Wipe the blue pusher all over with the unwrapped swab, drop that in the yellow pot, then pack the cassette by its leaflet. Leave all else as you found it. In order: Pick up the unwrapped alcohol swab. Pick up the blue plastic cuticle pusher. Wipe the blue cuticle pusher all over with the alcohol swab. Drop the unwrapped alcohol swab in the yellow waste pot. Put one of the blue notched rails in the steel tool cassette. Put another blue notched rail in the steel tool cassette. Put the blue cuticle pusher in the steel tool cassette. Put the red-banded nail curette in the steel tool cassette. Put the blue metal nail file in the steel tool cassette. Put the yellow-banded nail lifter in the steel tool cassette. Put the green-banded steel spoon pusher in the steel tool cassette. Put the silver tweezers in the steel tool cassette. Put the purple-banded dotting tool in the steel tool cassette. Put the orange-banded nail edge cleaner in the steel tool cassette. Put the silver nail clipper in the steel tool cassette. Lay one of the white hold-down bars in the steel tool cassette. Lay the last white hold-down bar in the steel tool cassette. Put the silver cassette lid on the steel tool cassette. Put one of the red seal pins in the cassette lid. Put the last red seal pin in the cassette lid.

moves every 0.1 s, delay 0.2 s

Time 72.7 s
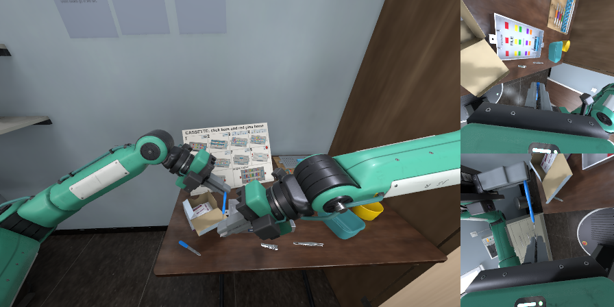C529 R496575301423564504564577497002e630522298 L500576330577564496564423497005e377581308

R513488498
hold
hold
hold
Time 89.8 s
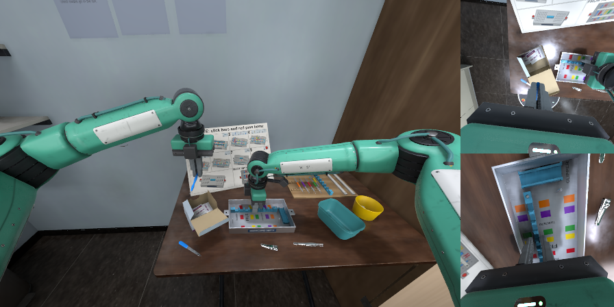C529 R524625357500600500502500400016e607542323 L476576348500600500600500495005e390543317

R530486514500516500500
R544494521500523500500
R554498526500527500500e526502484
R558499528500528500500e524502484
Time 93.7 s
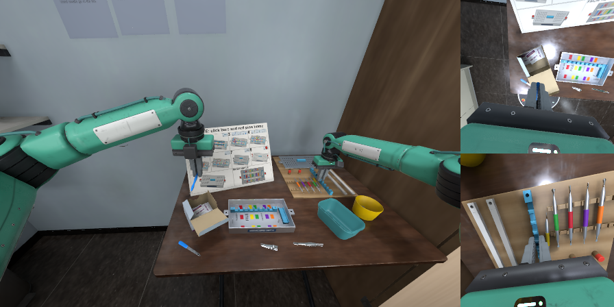C529 R613624401500600500400500496008e627550310 L475576348500600500600500495005e390543317

R485466490500484500500
R472469481500478500500
R458480472500476500500
R449492466500476500500
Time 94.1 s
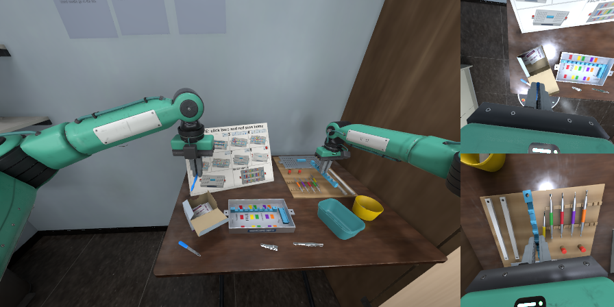C529 R611611400500600500401500484008e628544308 L475576348500600500600500495005e390543317

R444499464499476500500e503493494
R444499463499476500500e500494498
R443499463499476500500e497494501
R443499463500476500500e494494504
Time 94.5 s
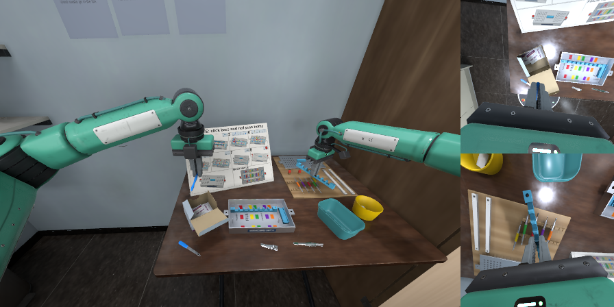C529 R591607387500600501413500450008e632539303 L475576348500600500600500495005e390543317

R443499464500476501500e490495508
R444499464499476501500e487496511
R444500463499476500500e484497514
R443500463499476500500e480495516
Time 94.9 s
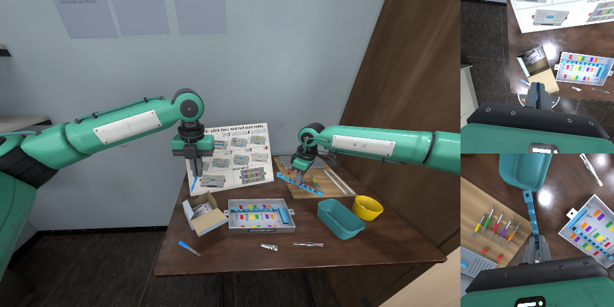C529 R568606372500600501436501423008e630536304 L475576348500600500600500495005e390543317

R444503464500476500500e476495518
R445507465500476501500e473498520
R451514467499477501500e473503521
R458520472499479500500
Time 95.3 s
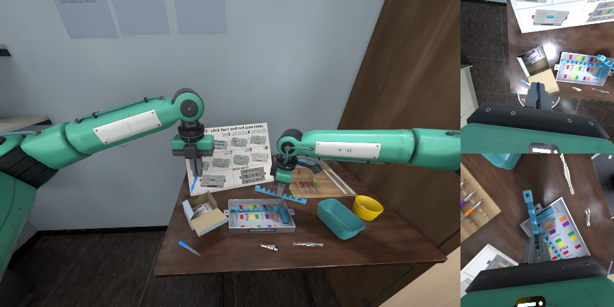C529 R547607359500600500463500407008e623534310 L476576348500600500600500495005e390543317

R469521479500484500500
R479516486500489501500
R490508493500494501500
hold
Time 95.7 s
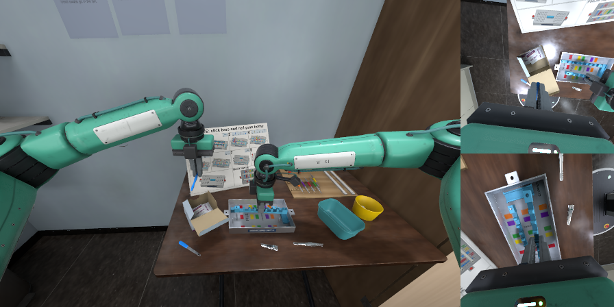C529 R526615345500600500497500400008e612535318 L476576348500600500600500495005e390543317

hold
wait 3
R501500499
hold
hold
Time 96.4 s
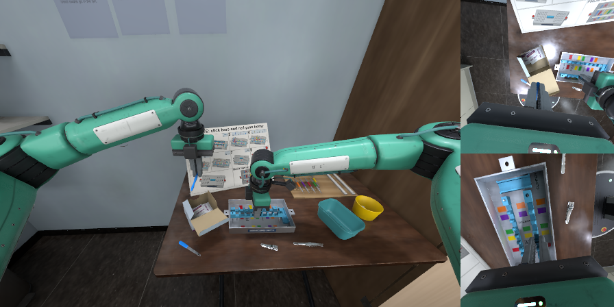C529 R524617344500600499502500400008e610537319 L476576348500600500600500495005e390543317

hold
R501500499
R501503500
R500505500
R500505499
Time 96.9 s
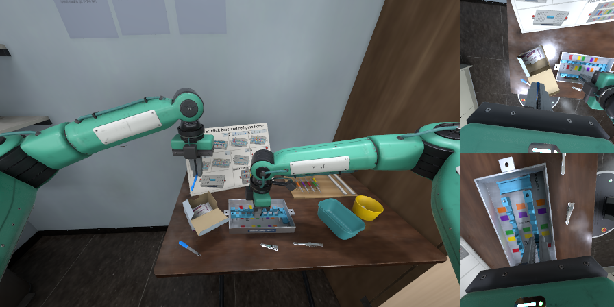C529 R524617344500600500502500400008e611537319 L476576348500600500600500495005e390543317

R500505499
R500505499
R500505499
R500504499
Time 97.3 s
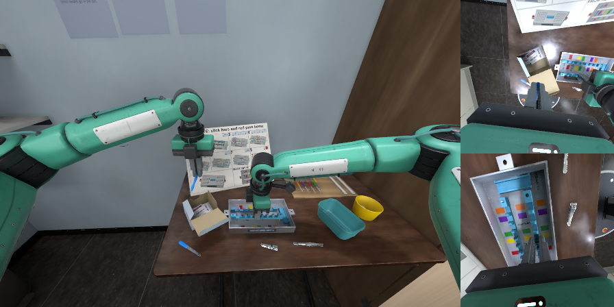C529 R524620344500600499502499400008e611538320 L476576348500600500600500495005e390543317

R500505499
R500505499
R500505499
R500505499
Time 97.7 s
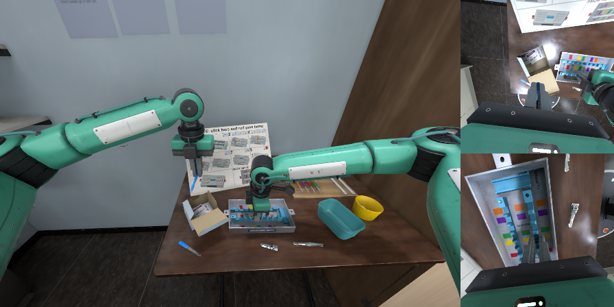C529 R524622344500600499502499400008e610540320 L476576348500600500600500495005e390543317

R500505499
R500505499
R500504499
R500504499
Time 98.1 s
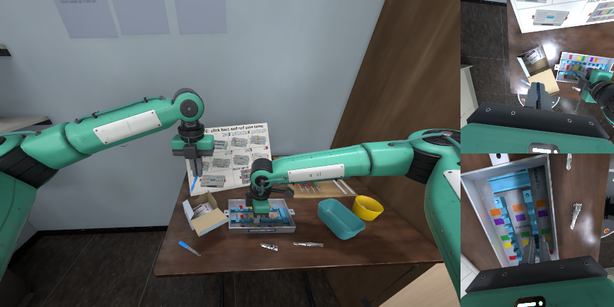C529 R524625344499600499502499400008e610541321 L476576348500600500600500495005e390543317

R500503499
R500499499
hold
hold
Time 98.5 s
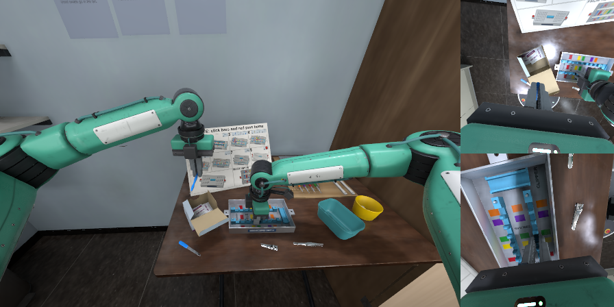C529 R524626344499600500502500400008e610542321 L476576348500600500600500495005e390543317

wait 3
R500499499500500500510
R500499500500500500508
hold
hold
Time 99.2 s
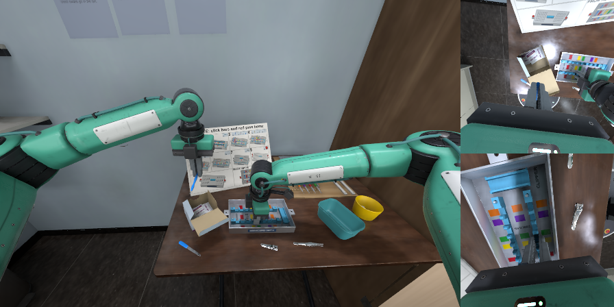C529 R524626344499600499502499400008e610542321 L476576348500600500600500495005e390543317

hold
R500492499
R500481499500500500525
R506476503500504500500
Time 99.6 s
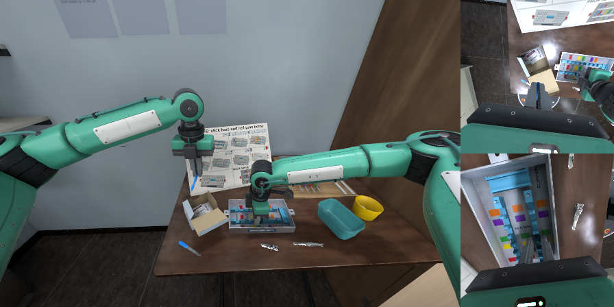C529 R524626344499600499502499400016e610542321 L476576348500600500600500495005e390543317

R515480509500511500500
R529488519500519500500 L505504501
R542494528500527500500 L513511505
R551499533500531500500e525502483 L523519509500499500500
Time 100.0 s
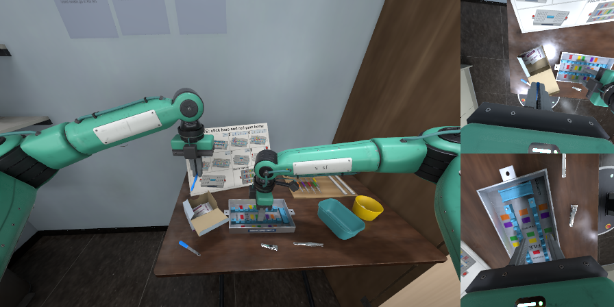C529 R529618347499600499491499400041e613539318 L476576348500600500600500495005e390543317

R554500535500532500500e522502484 L531527512500498500500
R553499535500533500500 L536533514
R553499535500533499500 L540536516501498500500
R552500535500533499500 L539539515501498500500
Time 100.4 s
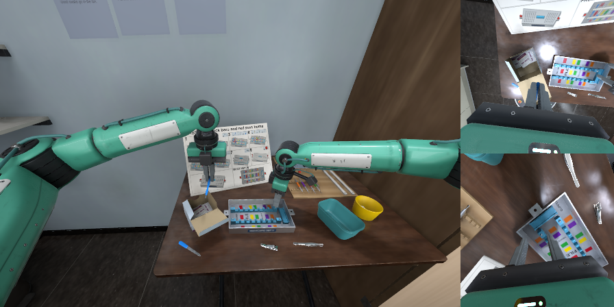C529 R547617360499600499454499411041e624539311 L484584352500600499600500497005e398546321

R552500535501532499500 L535544514501498500500e534520512
R552499535501532499500e505504497 L527546511501498499500e527522507
R552499535501532499500e501503500 L518544507501498499500e518524505
R547499532501530499500e498503503 L509537504e511521502
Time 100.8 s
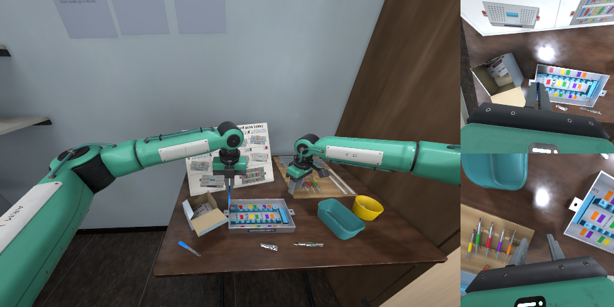C529 R570618375499600499417499444041e630542306 L500601358499600500600501499005e413554327

R540499527500526499500 L504528502
R530498520500519500500 L502516500
R520498513501513500500 L500506499500499500500
R510499507501507499500
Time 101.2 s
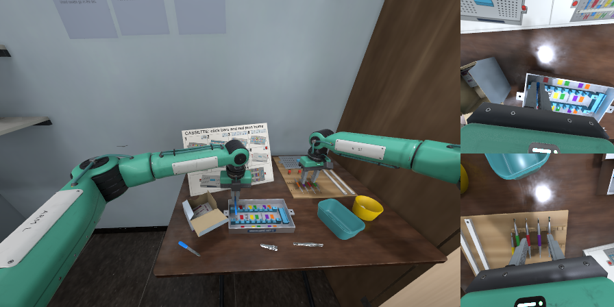C529 R592618390500600499401499488041e630543306 L506618361500600500600500501005e418562329

R503499502
L499499499
hold
hold
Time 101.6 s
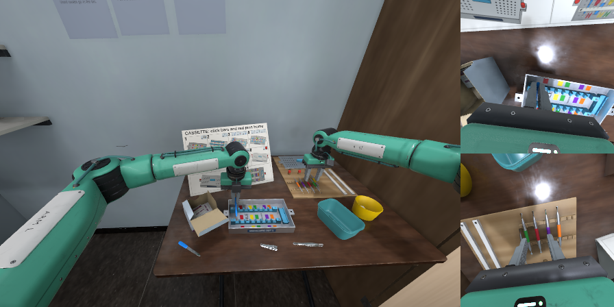C529 R596618393500600500400500497041e629544307 L506619361500600500600500502005e418563329

hold
hold
R498498499
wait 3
L499500499
L500503499
L500505498
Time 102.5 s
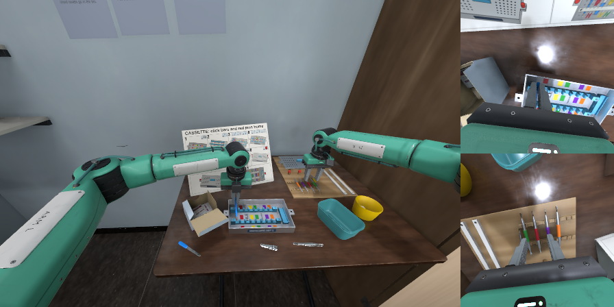C529 R596618393500600500400500497041e629544307 L506619361500600500600500502005e418563329

L500505498
L500505498
L500505498
L500505498
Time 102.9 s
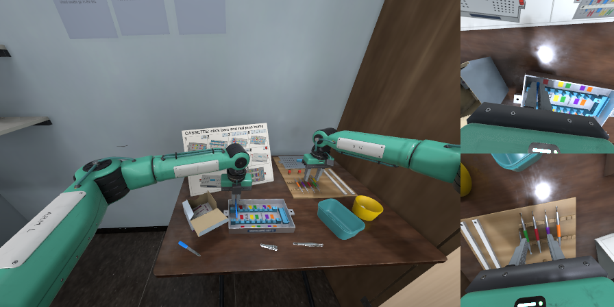C529 R596618393500600500400500497041e629544307 L507621361500600500600500502005e418564329

L500505498500501499500
L500505499
L499504500500500500500
L499504499
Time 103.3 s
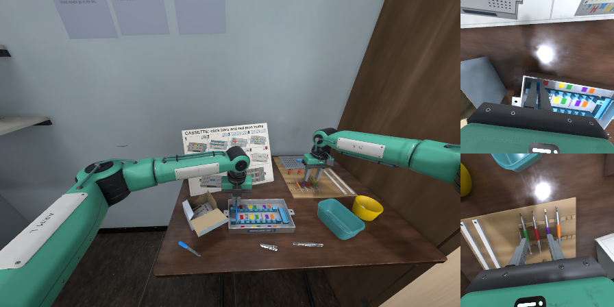C529 R596618393500600500400500497041e629544307 L507623360500600500600500501005e418566329

L500505499
L500505499
L499505499
L499505499
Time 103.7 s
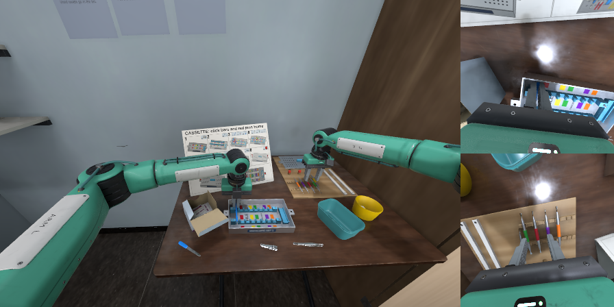C529 R596618393500600500400500497041e629544307 L507626360500600500600500501005e419567329

L499505499
L499505499
L499499499
hold
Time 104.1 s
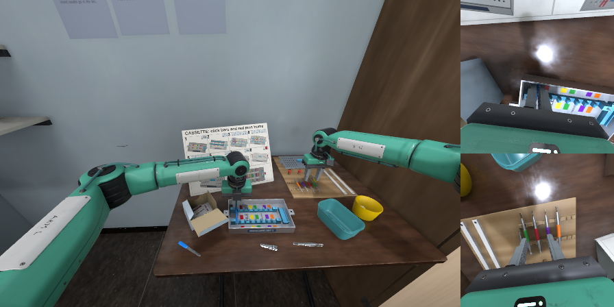C529 R596618393500600500400500497041e629544307 L507628360500600500600500501005e419569329

hold
hold
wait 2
R499500499500500500476
R500507499
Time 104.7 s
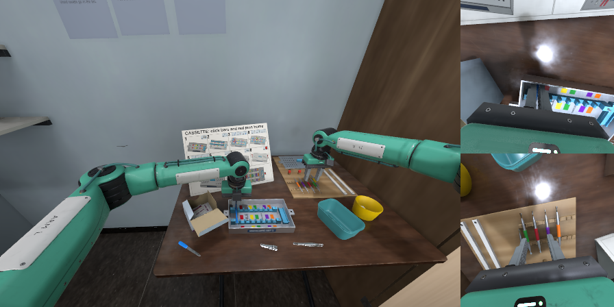C529 R596618393500600500400500497041e629544307 L507628360500600500600500501005e419569329

R500515500
R500518500
R499515499
R499508498
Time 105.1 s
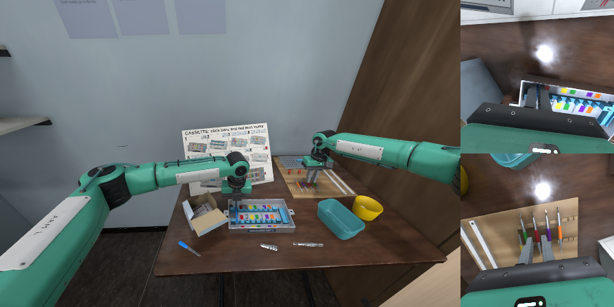C529 R596622393500600500400500497017e629546308 L507628360500600500600500501005e419569329

R499502499
hold
hold
R499498499500500500482
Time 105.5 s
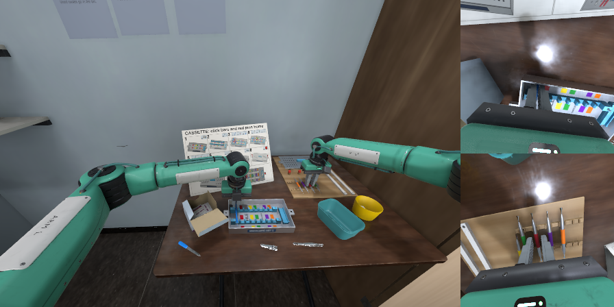C529 R596626393500600500400500497017e629548308 L507628360500600500600500501005e419569329

hold
hold
hold
hold
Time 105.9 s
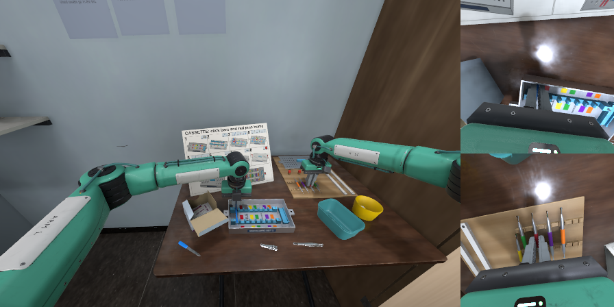C529 R596626393500600500400500497007e629548308 L507628360500600500600500501005e419569329

hold
L500499499500500500510
L500499499500500500505
hold
L499499499
hold
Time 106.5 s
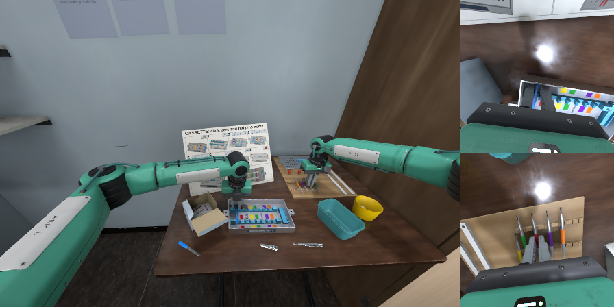C529 R596626393500600500400500497007e629548308 L507628360500600500600500501015e419569329

hold
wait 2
R500493499 L499493499
R500482499 L499483499
R494476496 L498475500
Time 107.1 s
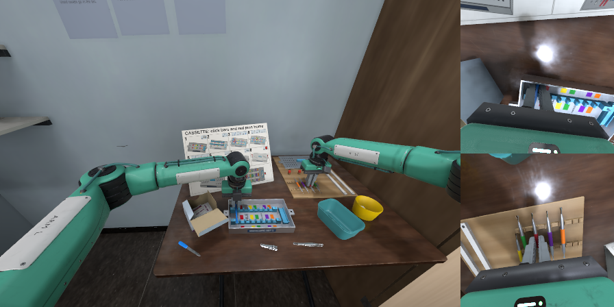C529 R596626393500600500400500497007e629548308 L507628360500600500600500501010e419569329

R485478491 L496472501
R471486484 L487471508
R455492477e495490502 L476470516
R444497472e491489505 L466469523
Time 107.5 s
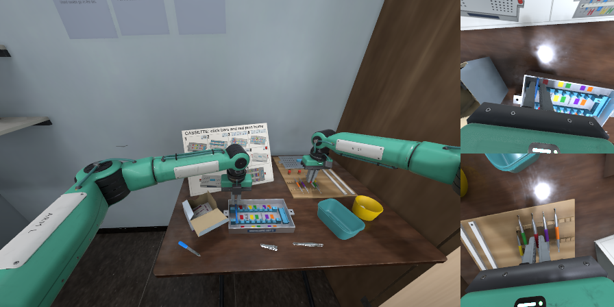C529 R593619391500600500400500497007e629545307 L506619361500600500600500501010e418564329

R440498470 L462467527
R440500468 L461466528
R439499468 L461465528e487481495
R439499469 L464467526
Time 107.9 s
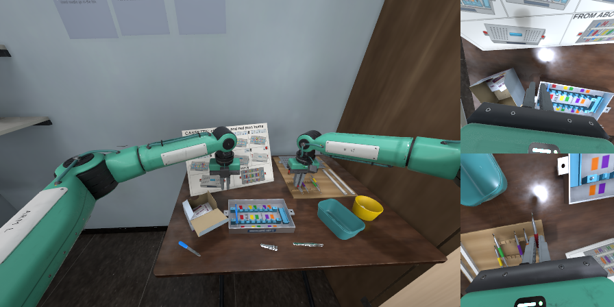C529 R572617381500600500400500497007e627540308 L494606370500600500600500501010e411558327

R439499469 L467471522
R439499468e469491519 L475478517
R440499468e466490519 L482484512
R441499469 L489490507
